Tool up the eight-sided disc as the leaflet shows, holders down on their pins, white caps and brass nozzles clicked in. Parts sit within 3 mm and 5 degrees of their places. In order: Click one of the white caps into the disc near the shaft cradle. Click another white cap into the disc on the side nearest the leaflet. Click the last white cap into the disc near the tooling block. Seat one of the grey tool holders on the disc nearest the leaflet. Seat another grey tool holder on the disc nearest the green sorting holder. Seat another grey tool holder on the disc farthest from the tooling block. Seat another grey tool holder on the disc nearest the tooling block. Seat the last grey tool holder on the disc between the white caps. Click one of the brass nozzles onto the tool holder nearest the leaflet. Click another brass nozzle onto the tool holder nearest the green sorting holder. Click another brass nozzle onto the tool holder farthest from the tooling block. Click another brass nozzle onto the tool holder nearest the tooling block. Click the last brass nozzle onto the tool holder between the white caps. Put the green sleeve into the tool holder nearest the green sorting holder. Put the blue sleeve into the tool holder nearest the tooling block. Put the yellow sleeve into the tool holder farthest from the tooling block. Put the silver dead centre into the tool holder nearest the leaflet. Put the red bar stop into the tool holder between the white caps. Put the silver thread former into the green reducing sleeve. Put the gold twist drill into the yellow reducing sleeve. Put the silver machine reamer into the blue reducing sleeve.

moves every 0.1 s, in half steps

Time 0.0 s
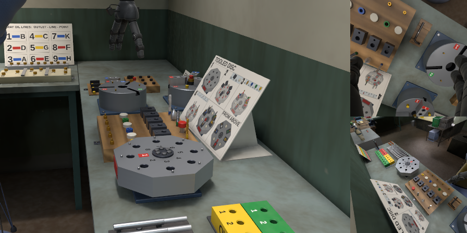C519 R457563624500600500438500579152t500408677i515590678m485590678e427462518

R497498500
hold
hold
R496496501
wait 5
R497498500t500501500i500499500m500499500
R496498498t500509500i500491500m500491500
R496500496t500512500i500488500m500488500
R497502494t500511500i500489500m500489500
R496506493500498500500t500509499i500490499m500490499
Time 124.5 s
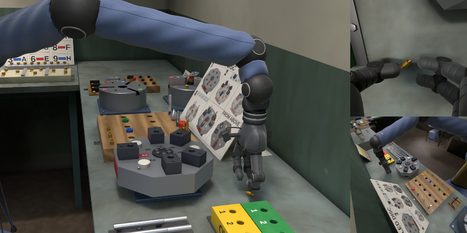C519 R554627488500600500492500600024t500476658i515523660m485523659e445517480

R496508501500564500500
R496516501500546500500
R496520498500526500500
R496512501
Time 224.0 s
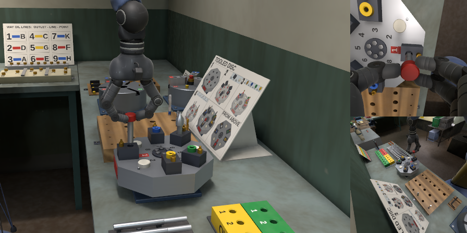C519 R475586493498600500403498475019t500478658i515519660m485519660e375474455

R499500499
R497506497
R497508500
R497506500
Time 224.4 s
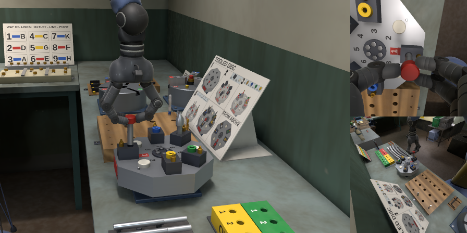C519 R475588493498600500403498475019t500478658i515519660m485519660e376475454

R496506501
R496508501
R497510500
R499512501
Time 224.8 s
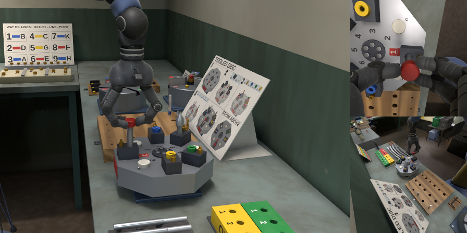C519 R475591493498600500403498475019t500478658i515519660m485519660e377476454

R499514501
R497514503
R496510501
R497506500
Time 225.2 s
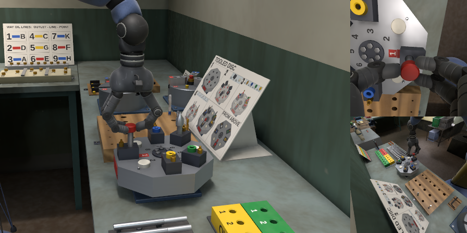C519 R475594493498600500403498475019t500478658i515519660m485519660e378478453

R497500500
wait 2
Rt500506497i500495498m500494497
Rt500502499i500498499m500498499
R497494500t500499500i500501500m500501500
R497490500t500498500i500502500m500502500
